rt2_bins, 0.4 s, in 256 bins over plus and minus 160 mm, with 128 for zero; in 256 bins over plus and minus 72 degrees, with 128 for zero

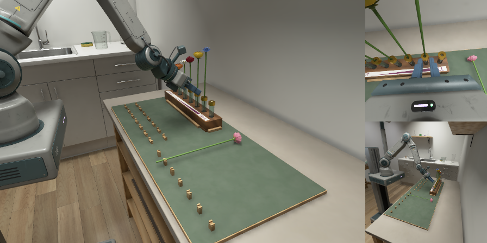R 637 138 969, 77 9 -63, 11 -99 0, 17. Base. Camera 311 -679 1273, 28 85 -44, 95 -33 -2

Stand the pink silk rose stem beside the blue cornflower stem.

0 102 93 129 124 157 128 215 128 128 128
